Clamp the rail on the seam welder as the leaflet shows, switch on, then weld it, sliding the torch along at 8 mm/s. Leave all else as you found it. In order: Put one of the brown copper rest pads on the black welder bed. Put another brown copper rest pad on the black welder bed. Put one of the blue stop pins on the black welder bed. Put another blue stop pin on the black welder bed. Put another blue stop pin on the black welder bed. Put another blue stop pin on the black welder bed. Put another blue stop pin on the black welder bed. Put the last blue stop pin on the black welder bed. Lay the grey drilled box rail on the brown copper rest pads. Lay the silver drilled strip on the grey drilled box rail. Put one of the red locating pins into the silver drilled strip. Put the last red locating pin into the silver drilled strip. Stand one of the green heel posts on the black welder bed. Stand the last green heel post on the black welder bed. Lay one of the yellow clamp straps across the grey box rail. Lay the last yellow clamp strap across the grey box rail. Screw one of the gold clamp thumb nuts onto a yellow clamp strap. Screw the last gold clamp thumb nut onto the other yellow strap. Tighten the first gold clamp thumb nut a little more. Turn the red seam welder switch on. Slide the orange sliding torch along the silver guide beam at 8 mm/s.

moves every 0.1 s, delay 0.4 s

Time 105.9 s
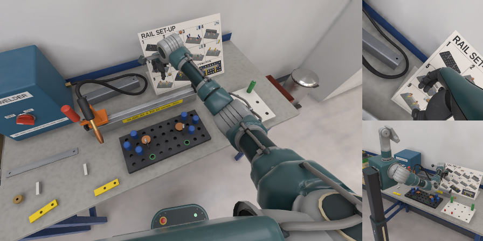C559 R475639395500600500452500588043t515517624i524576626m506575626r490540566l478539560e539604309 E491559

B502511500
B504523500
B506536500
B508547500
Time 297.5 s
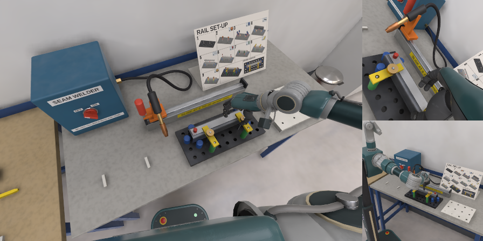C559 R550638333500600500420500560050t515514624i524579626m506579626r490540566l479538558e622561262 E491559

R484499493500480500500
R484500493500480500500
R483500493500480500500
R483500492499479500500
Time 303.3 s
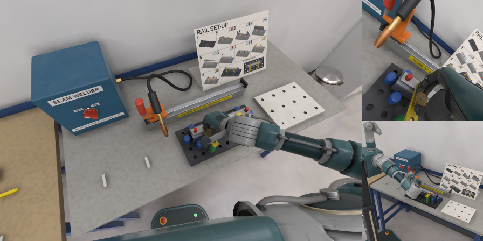C559 R528648323499600500463499593020t513527624i525561626m505564625r490543556l478542551e613588268 E491559

hold
R499499499t507524492i497487495m500489495
R499498499t502507499i499496499m500497499
Rt500499500i500501500m500501500
R499496499t500499500i500501500m500501500
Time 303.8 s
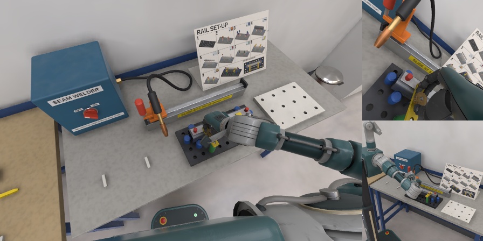C559 R528648323499600500462499592020t515527624i525561626m505563625r490543556l478542551e613587268 E491559

R499490498t501499500i500502500m500502500
R499483498t501499500i500502500m500502500
R496472499501499499500t501497500i500507500m500504500r500499502l500499501
R492465499502496497500t500499500i499506500m501503500r500497503l500498504
R483472500504492494500r500498506l501497504
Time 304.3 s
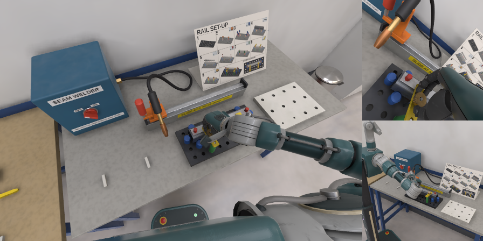C559 R528647323499600500462499593025t514524624i525563626m505565625r490543556l478542551e613587268 E491559

R474485499506488491500t500501500i499500500r500499504l501499505
R468496499508485489500t500501500r500500503
R468498499509484489500r500500502l500500503
R469500499509484489500t500501500r500500502
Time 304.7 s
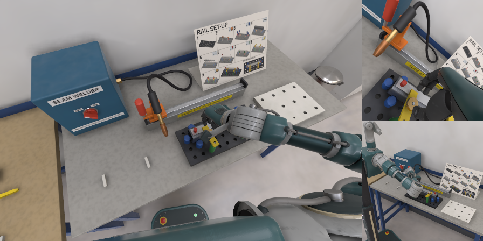C559 R526636323501600502459498591032t515523624i524570626m505569625r490541559l478540553e614585270 E491559

R470500499508485489500r500500502l500500502
R469501499508485488500r500500502e472516523
R469501499508485489500r500500502
R469501499509484489500
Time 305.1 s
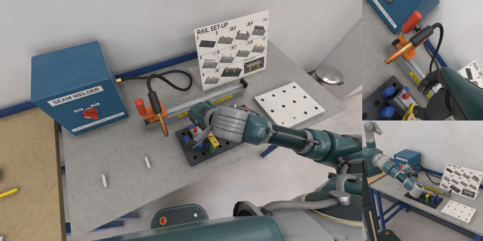C559 R515633324514598515441496581031t515524624i524569626m506569625r490540563l479539558e605595278 E491559

R470501498508485489500
R470501498508485489500
R470500499508485489500
R470501499509484489500
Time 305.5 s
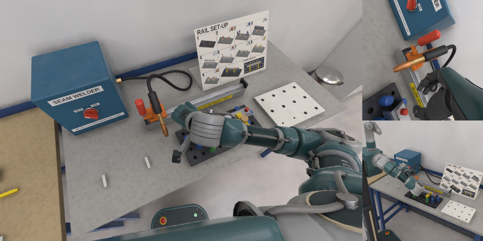C559 R504634324524592530425498566030t515524624i524569626m506569625r490540566l478539559e593602287 E491559

R471501499509484489500
R471501498508484489500
R471501499508485489500e475497518
R470501499508485489500
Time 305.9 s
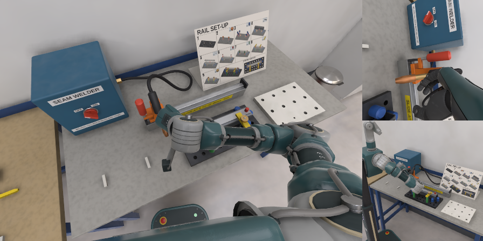C559 R492634325530584546413504549030t515524624i524569626m506569625r490540566l478539559e582606294 E491559

R471501500508485489500
R471501499508484489500
R472501498508484489500
R472501499508484489500
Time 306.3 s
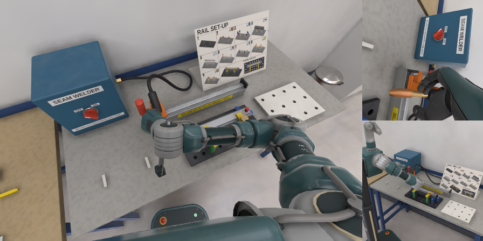C559 R481634326530573562406514530030t515524624i524569626m506569625r490540566l478539559e571607300 E491559

R471501499508485490500
R471502500508485490500
R472502499508484489500
R472501500508484489500e477487512
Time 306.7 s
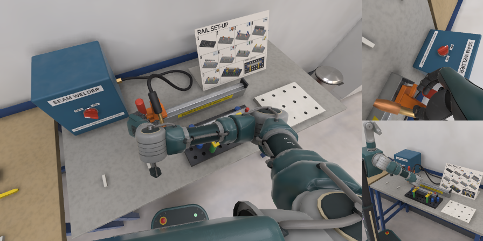C559 R470634326526560575404526512030t515524624i524569626m506569625r490540566l478539559e560605306 E491559

R472501500508484489500
R472501500508485489500
R472501499508485489500
R472501500508484489500
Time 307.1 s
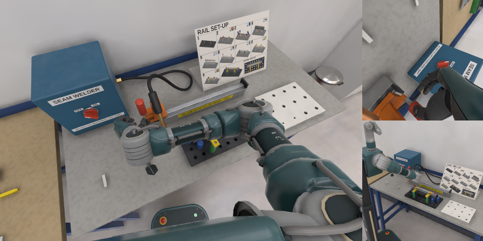C559 R458634327517548586408540496030t515524624i524569626m506569625r490540566l478539559e551602310 E491559

R471501500508484489500
R468501501508485489500
R462501501507486490500
R452501502506488492500
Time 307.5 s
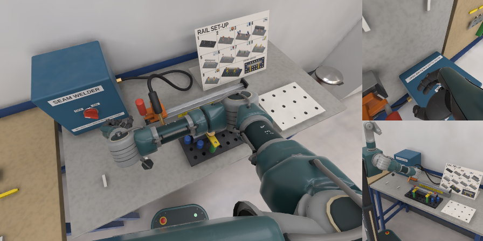C559 R447634327504536593418555483030t515524624i524569626m506569625r490540566l478539559e541597314 E491559

R445502502504492495500e457504488
R445506502502496497500e459523475
R453513501500498499500e466534467
R471519500e481533469
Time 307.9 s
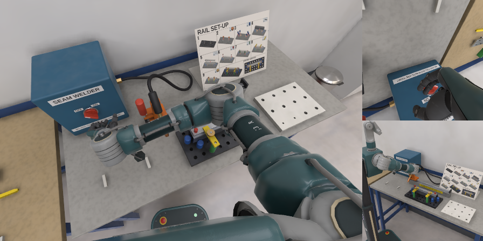C559 R433634328490526596432568474030t515524624i524569626m506569625r490540566l478539559e530593316 E491559

R489521499e494527477
R501515499e502517487
hold
hold
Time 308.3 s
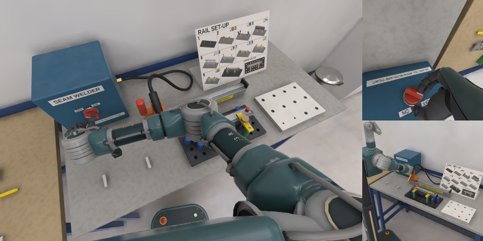C559 R413638330485524596436572472030t515524624i524569626m506569625r490540566l478539559e514599308 E491559

hold
R500500499
hold
hold
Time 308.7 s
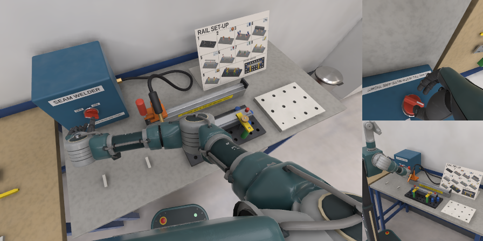C559 R411642330485524596436571472030t515524624i524569626m506569625r490540566l478539559e512606302 E491559

R501500499
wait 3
R498498502
R495497507
R493497510
R494498511
R495499511
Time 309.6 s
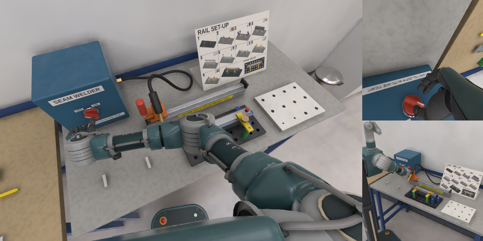C559 R412643330485524596436571472030t515524624i524569626m506569625r490540566l478539559e513606302 E491559

R496499510
R497499505
hold
hold
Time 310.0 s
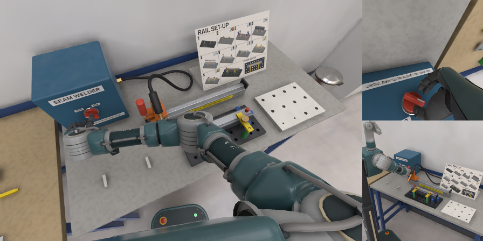C559 R409642334485524596436571472030t515524624i524569626m506569625r490540566l478539559e511605302 E491559

hold
Rt500503500i500495500m501497500
Rt500505500i500493500m501495500
Rt500505500i500493499m500495500
Rt500505500i500493499m500495500
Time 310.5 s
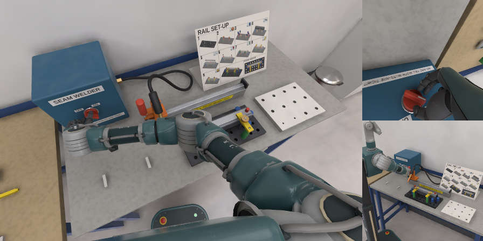C559 R408642336485524596436571472030t515524624i524569626m506569625r490540566l478539559e510604302 E491559

Rt500504500i500494500m500495500
Rt500505500m500495500
Rt500505500i500495500m500494500
Rt500505500i500499500m500494500
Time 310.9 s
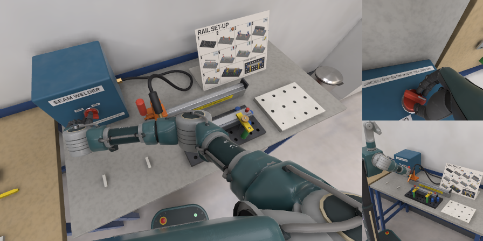C559 R408642336485524596436571472019t515529624i524562625m506564625r490540566l478539559e510604302 E491559

Rt500503500m500494500
Rt501509497i499494498m500496498
Rt502524489i497485494m499489493r500500498l501500498
Rt505537480i495479490m498482488r500500497
